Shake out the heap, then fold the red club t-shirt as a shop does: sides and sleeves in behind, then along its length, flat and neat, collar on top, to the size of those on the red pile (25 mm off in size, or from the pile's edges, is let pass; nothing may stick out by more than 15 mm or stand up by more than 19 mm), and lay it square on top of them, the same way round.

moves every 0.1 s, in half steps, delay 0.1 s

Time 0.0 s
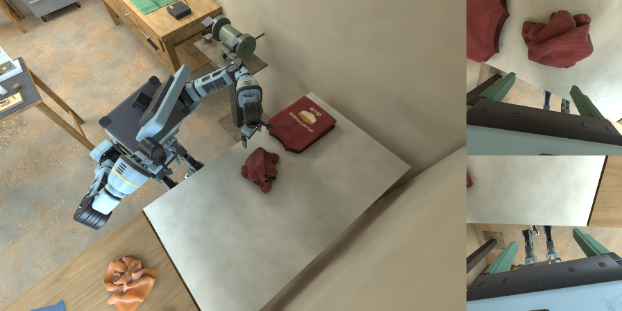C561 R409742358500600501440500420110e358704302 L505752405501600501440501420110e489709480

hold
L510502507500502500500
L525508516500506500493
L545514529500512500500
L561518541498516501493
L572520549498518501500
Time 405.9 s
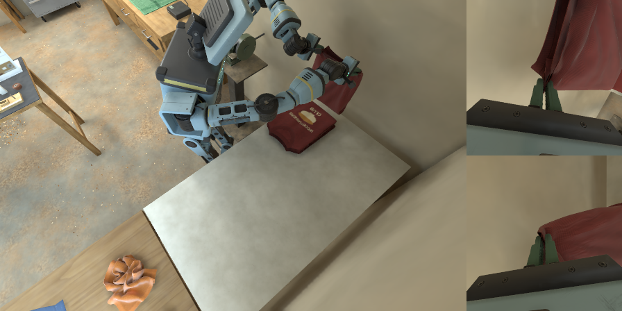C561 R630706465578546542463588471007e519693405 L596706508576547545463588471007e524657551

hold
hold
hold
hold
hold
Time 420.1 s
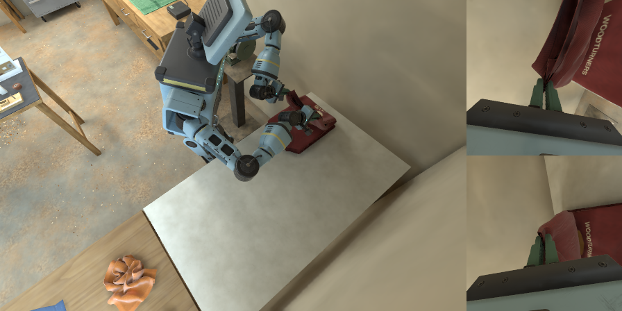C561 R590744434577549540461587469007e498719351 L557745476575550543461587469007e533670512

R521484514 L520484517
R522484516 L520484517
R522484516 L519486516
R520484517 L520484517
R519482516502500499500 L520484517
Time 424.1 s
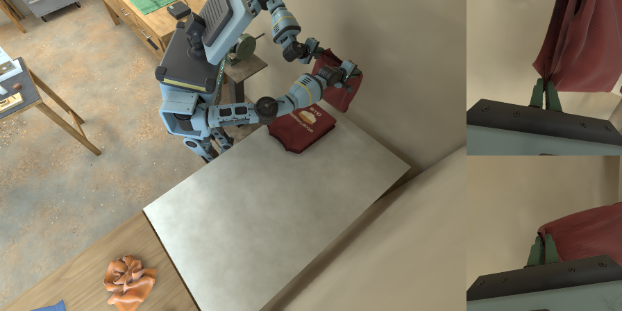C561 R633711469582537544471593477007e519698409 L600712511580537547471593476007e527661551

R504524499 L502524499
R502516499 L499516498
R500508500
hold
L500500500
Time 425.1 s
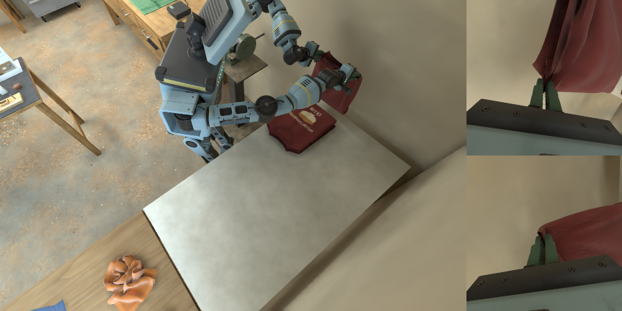C561 R633715469582537544471593477007e519700410 L600716511580537547471593476007e528663550

hold
hold
hold
hold
hold
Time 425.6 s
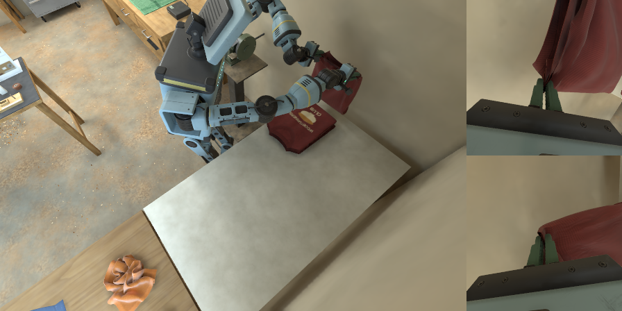C561 R633715469582537544471593477007e519700410 L600716511580537547471593476007e528663550

hold
hold
hold
hold
hold
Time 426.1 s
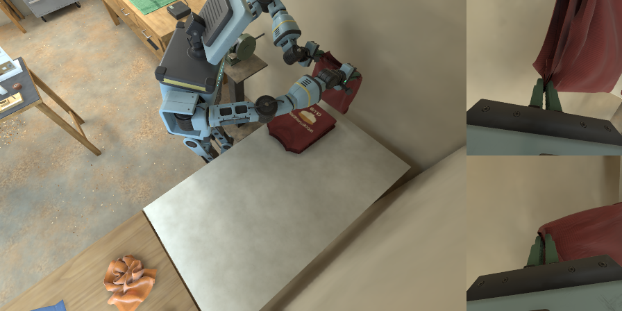C561 R633715469582537544471593477007e519700410 L600716511580537547471593476007e528663550

hold
R495502496500498500500 L495502496
R490506493500498503500 L490504493501500502500
R486512485 L485508486
R481514482500500503500 L481510482498500501500
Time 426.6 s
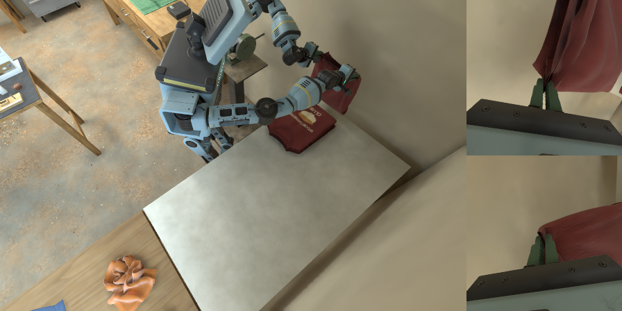C561 R631716467581538544470592476007e519701405 L598717510580538547470592477007e528663549

R477516480 L478514481
R477514482498500501500 L478512481498500501500
R477516482 L477512480500500503500
R478512481500498503500 L477512482
R478512481 L478514484498498501500e504498485
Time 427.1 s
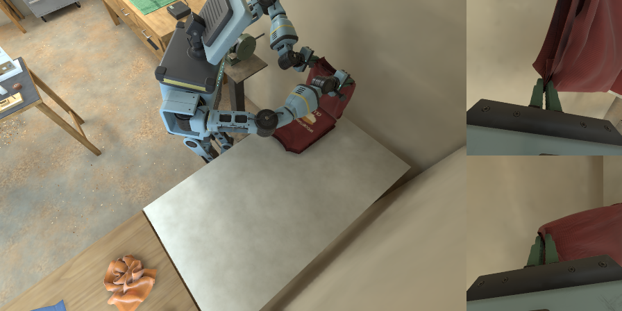C561 R625720461580540544468591475007e518705392 L591721504579540547468591475007e530664546

R477512482498500501500 L480514483498500501500
R477514482498500501500 L478512481498500501500
R480516483500500503500 L480514483
R480516483500500503500 L480514483500500503500
R480516483498500501500 L480516483500500503500
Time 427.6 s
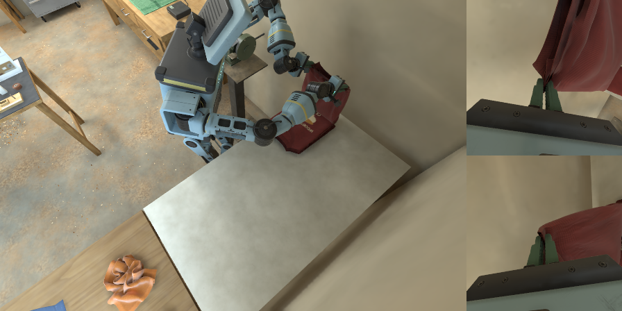C561 R619724457579542543466590474007e516708383 L586724500578542546466591474007e531665542

R480516483498500501500 L480516483498500501500
R480518483 L480518483498500501500
R481516484498500501500 L480516483498500501500
R481516484 L480516483498500501500
R480518483500500503500 L481518484498500501500
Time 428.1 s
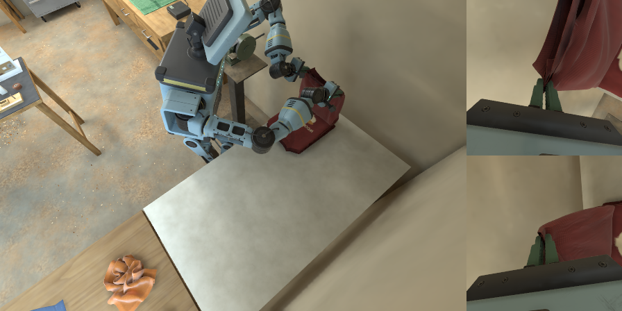C561 R614728453579544543465590472007e514711376 L580729495577544545465590472007e533667538

R478520484498500504500 L481518484500500503500
R481518484 L481518484500500503500
R481518484498500501500 L481518484498500501500
R481520484 L481520484498500501500e504506479
R481518484 L481518484498500501500
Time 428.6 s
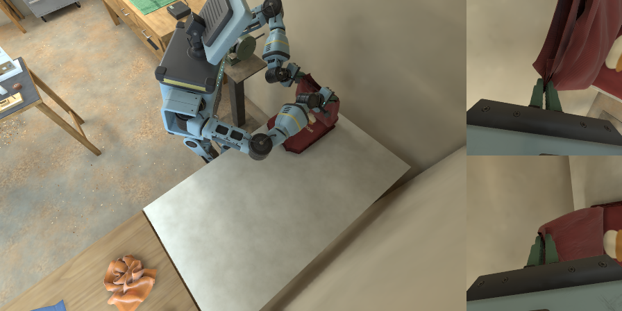C561 R608734448578546542463588471007e511714370 L574735491576547545463588471007e534670534

R482518483500500503500 L481518484
R481518484 L481520484
R482520486 L482520483
R482522486 L484520485498500501500
R481518484498500501500 L482518486
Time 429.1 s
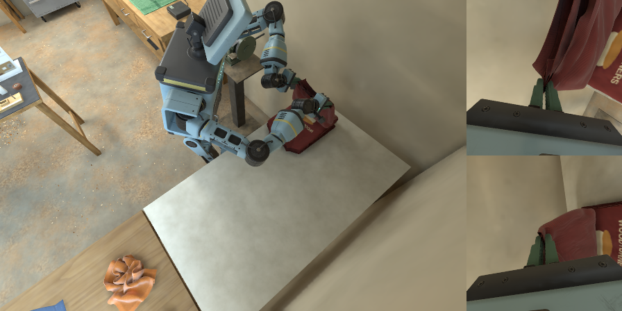C561 R603739444578547542462588471007e507717364 L570740487576548544462588470007e536673529

R481518484 L481520484
R484522485e488504481 L482520486
R482522486e488504481 L484520485500500503500e500498473
R482518486e487508482 L484520485e495488464
R482522486498498501500e486512485 L482520486e497496470
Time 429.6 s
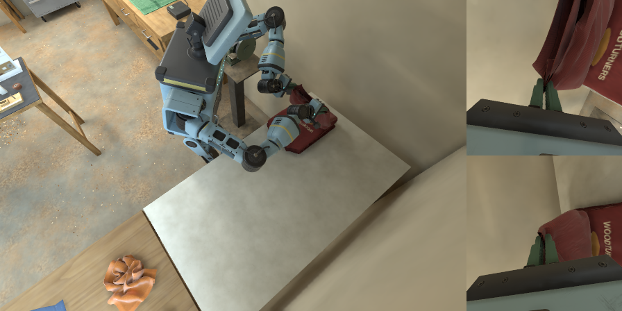C561 R598745440577548541462587470007e504719359 L564746482575549544461587470007e536674521

R484522485 L482522486e502510476
R485522486 L485522486498500501500
R487518490501500502500 L487518490
R490510493 L490512493
R495506496 L495506496
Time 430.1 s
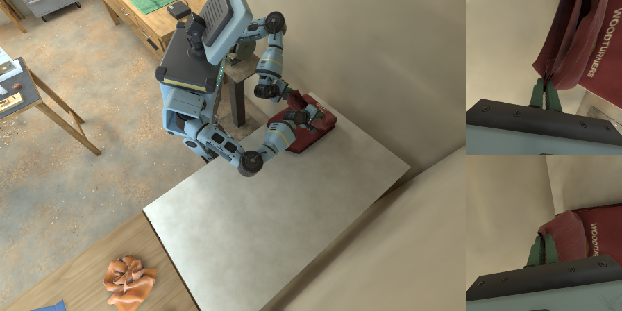C561 R594749437576549541461587469007e501722355 L561750480575550544461587469007e536678517

hold
hold
hold
hold
hold
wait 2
